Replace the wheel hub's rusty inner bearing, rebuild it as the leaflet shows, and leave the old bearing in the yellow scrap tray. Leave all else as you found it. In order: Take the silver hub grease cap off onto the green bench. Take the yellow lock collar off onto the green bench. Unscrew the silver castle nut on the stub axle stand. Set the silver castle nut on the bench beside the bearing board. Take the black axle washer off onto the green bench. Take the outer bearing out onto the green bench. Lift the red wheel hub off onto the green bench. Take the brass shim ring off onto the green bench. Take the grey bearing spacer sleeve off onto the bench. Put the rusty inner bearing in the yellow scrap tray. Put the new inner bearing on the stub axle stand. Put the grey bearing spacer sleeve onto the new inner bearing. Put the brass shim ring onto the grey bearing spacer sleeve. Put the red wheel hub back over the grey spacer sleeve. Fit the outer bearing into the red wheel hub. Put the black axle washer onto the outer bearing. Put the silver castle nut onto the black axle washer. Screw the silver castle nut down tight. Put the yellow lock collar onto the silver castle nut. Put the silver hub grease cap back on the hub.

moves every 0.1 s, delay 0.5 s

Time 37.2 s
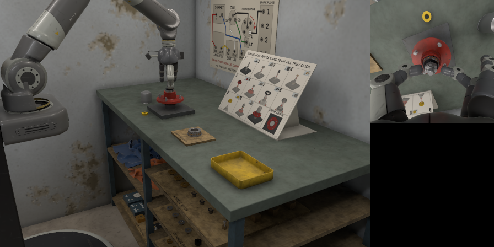C520 R478588622500600500507500600039t500468658i530620661m500529660r470621660e419478555

R500500499500551500500i500503497
R500500499500551499500i500505496
R500500499500551499500i500505496
R500500499500551500500
R500500499500551500500
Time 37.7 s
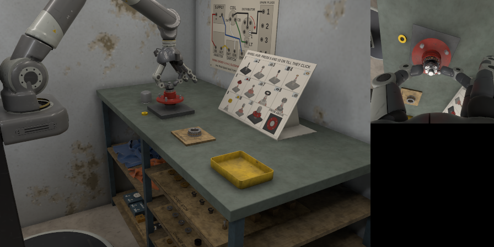C520 R479588622500600500588500548037t500468658i530621660m500529660r470624657e414478560

R500500500500551500500
R499500500500551500500
R499500500500551500500
R499500499500551500500
R499500499500551500500
